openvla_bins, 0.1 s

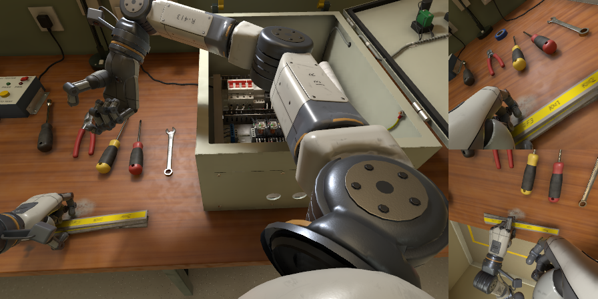R -252 -51 416, -48 69 -53, 1 62 79, 28, tips 16 17 107, 16 77 108, 6 44 74, -10 40 66, -21 39 60. L -343 170 543, 9 62 78, 9 78 -62, 23, tips 16 -20 106, 17 -72 108, 6 -43 68, -10 -41 59, -21 -39 54. Camera 1281, 0 -62 -79

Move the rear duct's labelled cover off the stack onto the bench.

128 128 128 128 128 128 75 128 128 128 128 128 128 128 128 128 128 128 128 128 128 128 128 126 126 128 128 128 59 128 128 128 128 128 128 128 128 128 128 128 128 128 128 128
